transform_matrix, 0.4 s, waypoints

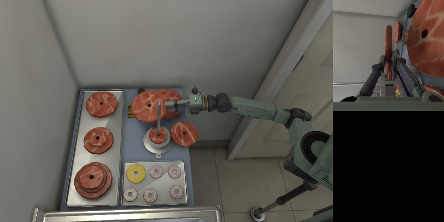R 790 59 112, 73 68 -9, -2 -10 -99, 15. Base. Camera 388 591 1089, 33 -43 -84, -75 -66 4
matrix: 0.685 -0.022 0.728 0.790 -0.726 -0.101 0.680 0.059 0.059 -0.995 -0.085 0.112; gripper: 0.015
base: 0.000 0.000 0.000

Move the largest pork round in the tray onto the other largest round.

matrix: 0.584 0.022 0.811 0.756 -0.811 -0.007 0.585 -0.024 0.019 -1.000 0.014 0.092; gripper: 0.010
